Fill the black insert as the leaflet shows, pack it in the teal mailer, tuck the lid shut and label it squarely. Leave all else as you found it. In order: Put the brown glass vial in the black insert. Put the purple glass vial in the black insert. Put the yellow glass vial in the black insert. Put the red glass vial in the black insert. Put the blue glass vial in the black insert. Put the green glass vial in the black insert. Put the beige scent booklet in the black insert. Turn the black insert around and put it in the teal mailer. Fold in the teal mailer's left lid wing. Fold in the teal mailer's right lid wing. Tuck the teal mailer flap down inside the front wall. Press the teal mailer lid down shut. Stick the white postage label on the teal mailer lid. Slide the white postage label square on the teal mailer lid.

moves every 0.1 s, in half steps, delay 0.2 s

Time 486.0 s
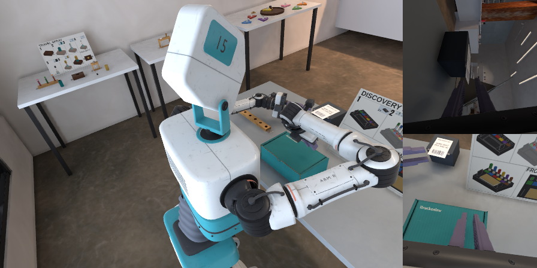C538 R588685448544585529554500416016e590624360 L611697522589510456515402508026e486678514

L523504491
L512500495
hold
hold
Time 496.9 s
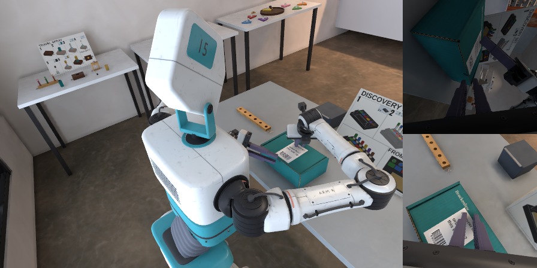C538 R580695464508586550599499484016e589640357 L550696441587530460541412525016e448644521

R496508498 L508542504e508526496
R490508493 L512520507
R479508487 L510506507
R467508480
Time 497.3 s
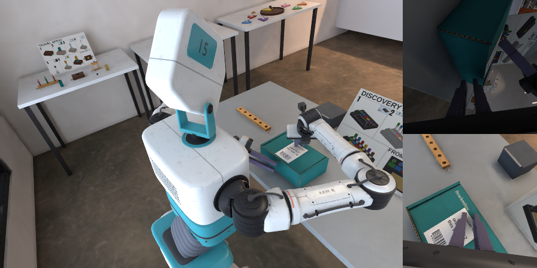C538 R580695464509586550599499484017e589640356 L550704441585533460545415527016e450648520

R461508476
R461508476
R461508476
R459508476
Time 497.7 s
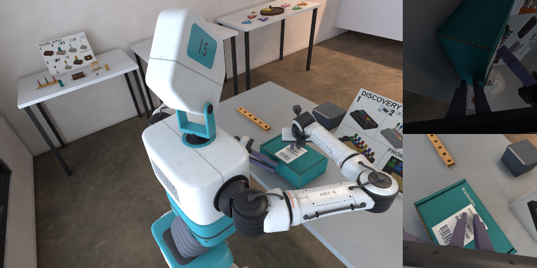C538 R573695459510586551599498484017e590640354 L551705441585533459546415527016e450648520

R459506476 L502500502500500500500
R459506476
R465502478
R469496480
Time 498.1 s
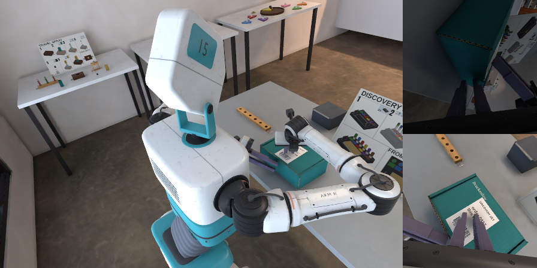C538 R565696455509586550599499484016e590640352 L551705442585533459546415527016e450648520

R477488487 L502500500
R488482493
R496486498
hold
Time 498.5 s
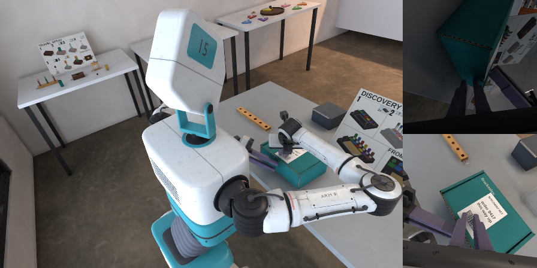C538 R560694452508586550599500484016e590640352 L551704442585533459545415527016e450648520

hold
hold
Le492510500
Re500492500 Le480526497
R500498500 Le470536496
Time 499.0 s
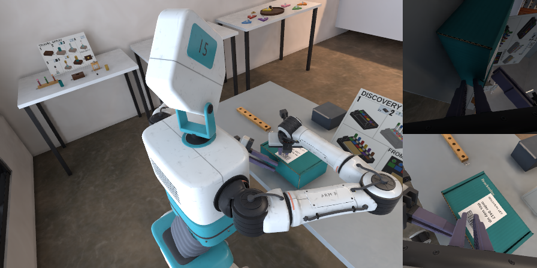C538 R560693451508587549599500484016e590639352 L551704442585533459545415527016e450648520

Le470540492
L500500500e470538492
Le477534491
Le477532491
